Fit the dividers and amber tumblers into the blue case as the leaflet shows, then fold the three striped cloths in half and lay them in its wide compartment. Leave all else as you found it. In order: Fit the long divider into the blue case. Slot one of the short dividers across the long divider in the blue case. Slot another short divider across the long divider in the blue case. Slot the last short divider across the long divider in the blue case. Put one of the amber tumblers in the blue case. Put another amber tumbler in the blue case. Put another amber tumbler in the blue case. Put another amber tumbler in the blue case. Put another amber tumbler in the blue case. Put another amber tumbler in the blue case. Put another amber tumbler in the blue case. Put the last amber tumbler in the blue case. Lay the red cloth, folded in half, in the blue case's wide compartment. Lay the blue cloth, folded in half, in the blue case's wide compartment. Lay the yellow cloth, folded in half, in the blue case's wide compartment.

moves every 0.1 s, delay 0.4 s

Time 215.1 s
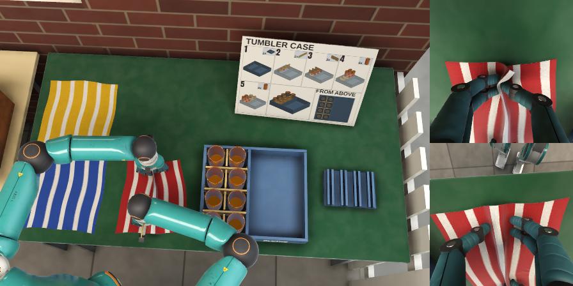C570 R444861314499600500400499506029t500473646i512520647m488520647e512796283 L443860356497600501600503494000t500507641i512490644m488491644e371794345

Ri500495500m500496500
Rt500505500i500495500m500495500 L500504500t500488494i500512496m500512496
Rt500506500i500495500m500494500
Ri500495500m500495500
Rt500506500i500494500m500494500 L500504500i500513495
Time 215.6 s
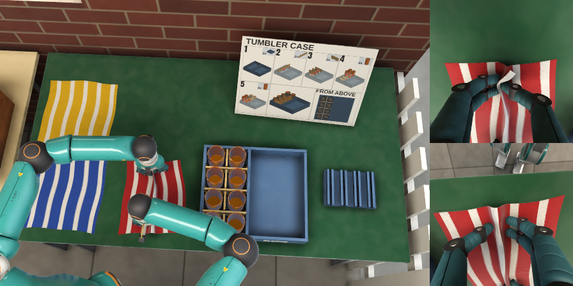C570 R444861314499600501400499506017t500479646i512514647m488513647e512796283 L443860356497600501600503494000t500507641i512490644m488491644e371794345

R500503500t500506500i500494500m500494500 Lt500487494m500512495
Rt500506500i500494500m500494500
R501504500t500506499i500494499m500493499 L500503500
Rt500507499i500493499
Rt500503499i500497499m500497499 L500504501m500513495
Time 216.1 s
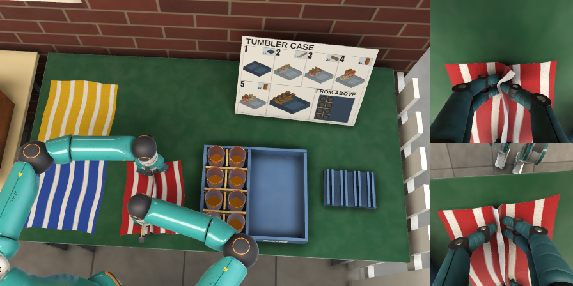C570 R444861314498600501400498506006t500485646i512508647m488507647e512796283 L443860356497600501600503494000t500507642i512491644m488491644e371794345

R502504499t500512495i500491496m500491496
Rt500520490i500484492m500484492
Rt500526486i500479489m500480489
Rt500525487
Lt500486493
R502504500
